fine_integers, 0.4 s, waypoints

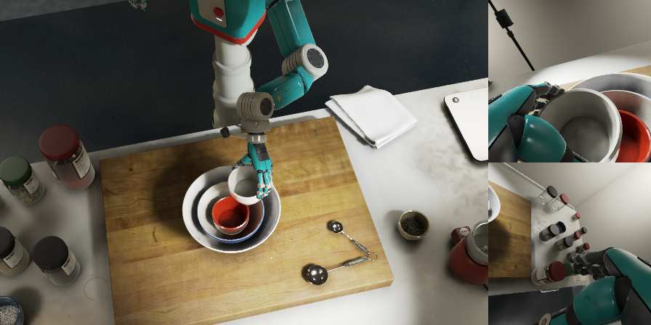R 331 59 467, 0 0 -100, 100 0 0, 63, tips 10 -8 81, 14 69 82, 3 70 83, -8 70 80, -19 69 68. L 458 353 189, 52 -19 -83, -34 -94 0, 63, tips 9 11 79, 14 -77 77, 3 -77 79, -9 -74 78, -18 -70 66. Camera 962 701 1248, -43 -30 -85, -54 84 -2
33142,5897,46741,-22198,-22222,59,6340,983,-762,8132,1394,6941,8211,259,6984,8272,-829,7006,8028,-1858,6864,6761,45847,35275,18906,28730,-5108,8621,6340,946,1056,7941,1379,-7703,7698,266,-7679,7909,-852,-7432,7769,-1815,-7038,6646

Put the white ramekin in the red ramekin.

33193,5876,46726,-22195,-22218,70,6340,982,-761,8133,1394,6941,8211,259,6983,8273,-830,7005,8029,-1858,6863,6762,49540,33768,17551,28689,-5171,9029,6253,948,-540,8240,1299,-7067,7921,267,-6739,8076,-712,-6833,7994,-1838,-7072,6521
